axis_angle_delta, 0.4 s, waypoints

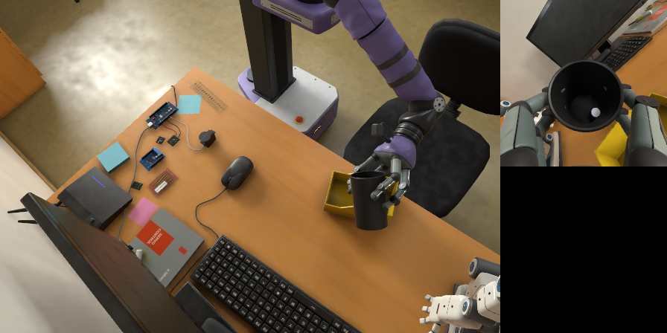R 593 -526 159, 7 -98 -17, -72 7 -69, 56, tips 19 -34 146, 18 38 146, -18 41 147, -18 -37 146. Camera 681 -878 923, -40 28 -87, 75 65 -13

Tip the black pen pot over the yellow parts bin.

position: 0.0 0.0 0.1; rotation: 0.08 -0.98 -0.16 12.2; gripper: 4.1; thumb: 0.0 2.4 -0.7; index: 0.0 -3.8 -1.2; middle: 0.0 -3.8 -1.1; ring: 0.0 3.7 -1.2
